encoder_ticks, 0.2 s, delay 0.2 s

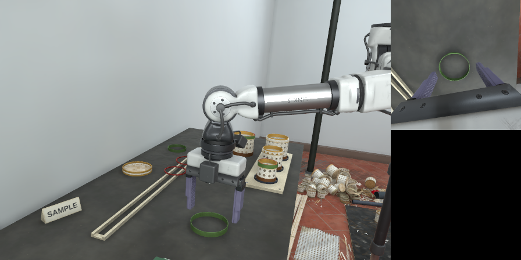R joints -91 85 98 74 93 81 112, 596 496 41, 0 0 -100, -100 9 0, 93. Torso joints 616. Base. Camera 434 1045 357, 35 -90 -25, -93 -37 5
1008,3015,3158,2888,3102,2975,3327,93,616,0,0,2048

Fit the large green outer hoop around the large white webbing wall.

1013,3018,3160,2879,3098,2972,3331,93,614,0,0,2048
